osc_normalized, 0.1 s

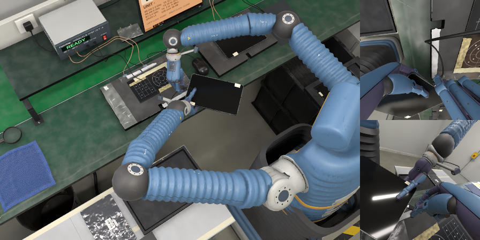R 664 223 87, -24 -21 -95, -66 76 1, 0, tips 14 34 145, 15 63 144, 6 36 67, -9 36 59. L 612 197 88, 57 -79 -22, 35 -1 94, 1, tips 12 -36 145, 24 -52 141, 11 -53 145, -10 -60 140. Camera -50 768 1678, 33 -25 -91, -54 -84 4

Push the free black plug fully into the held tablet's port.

[0.000, 0.000, 0.000, -0.004, -0.017, -0.012, 0.84, 0.002, 0.006, 0.002, -0.003, -0.012, -0.003, 0.000, 0.000, 0.000, 0.000, 0.000, 0.000, 0.000, 0.000, 0.000, 0.000, 0.000, 0.000, 1.00, 0.000, 0.000, 0.000, 0.000, 0.000, 0.000, 0.000, 0.000, 0.000, 0.000, 0.000, 0.000]
